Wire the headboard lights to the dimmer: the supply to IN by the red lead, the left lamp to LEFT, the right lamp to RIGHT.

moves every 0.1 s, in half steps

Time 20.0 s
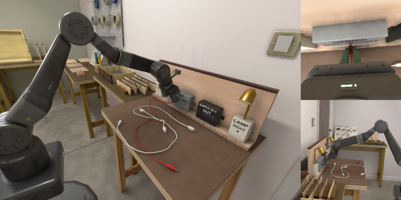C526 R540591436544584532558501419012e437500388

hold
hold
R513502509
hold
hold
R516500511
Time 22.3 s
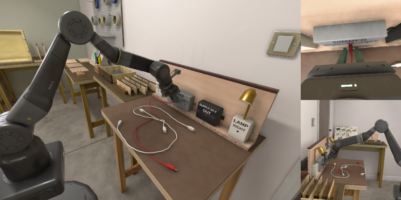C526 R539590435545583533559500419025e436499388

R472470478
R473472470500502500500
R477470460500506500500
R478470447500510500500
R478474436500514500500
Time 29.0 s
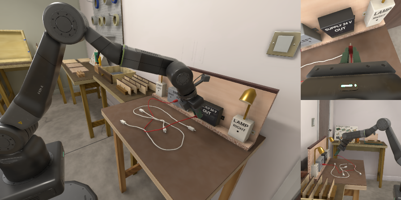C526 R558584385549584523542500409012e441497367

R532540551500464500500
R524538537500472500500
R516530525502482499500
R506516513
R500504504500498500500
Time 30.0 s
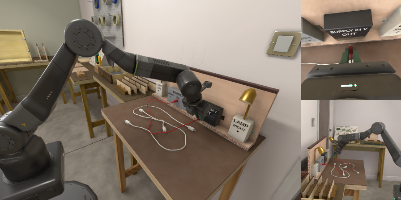C526 R563592392544584532558500419012e451506369

hold
hold
R505496504499500498500
R511496510
R513498513
R513498513
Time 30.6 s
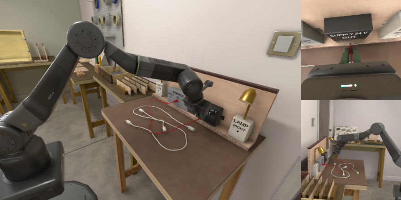C526 R565591394545584532558500419012e453507370

R512498511
R512498511
R511498510
R511498510501500497500
R515498512502500496500
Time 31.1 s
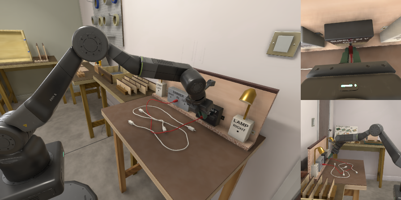C526 R568591396544584532559500419012e455510372

R515500512
R514500510
hold
hold
hold
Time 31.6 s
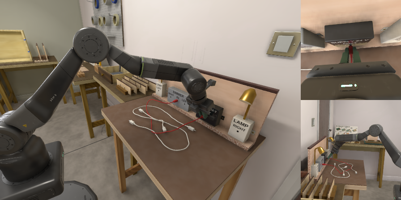C526 R568591396543584532559500419012e456511372

hold
hold
hold
R519500514503500493500
R524500518
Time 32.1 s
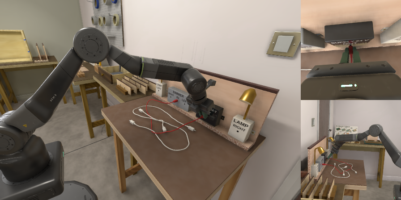C526 R568591396543584532559500419012e456511372

R527500520505502492500
R526500519
hold
hold
hold
R514500510501500494500
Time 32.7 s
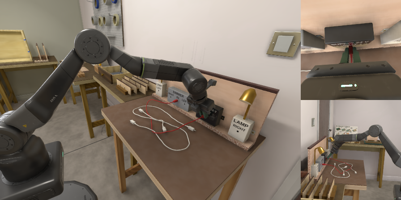C526 R569591397544584532559501419012e457512372

R504498502
R497498499501500497500
R493498497
hold
hold
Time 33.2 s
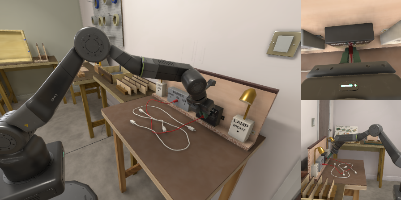C526 R569591397545583532559500419012e455510372

R497498499500500500513
R498498501
R493492497
R487486491
R479478485
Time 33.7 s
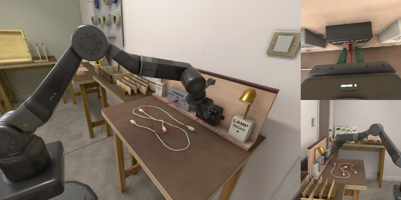C526 R568590396545583532558500419025e454509371

R472476482500502500500
R473474484500508500500
R475478487500516500500
R477482491500526500500
R477486491500534500500
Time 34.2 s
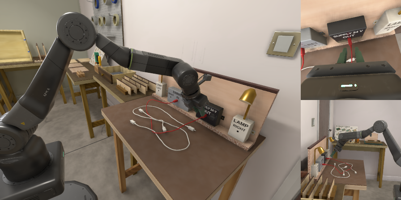C526 R561584392549583525545500411025e447502370

R479492492500538500500
R480496494499538498500
R481502496499538498500
R482504497500538500500
R482506497500538500500
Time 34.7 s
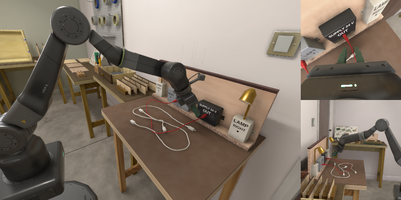C526 R556584390555583506511500401025e441498374

R483510499500538500500
R484512501500538500500
R484514501500538500500
R484516501502538499500
R487516501502538499500
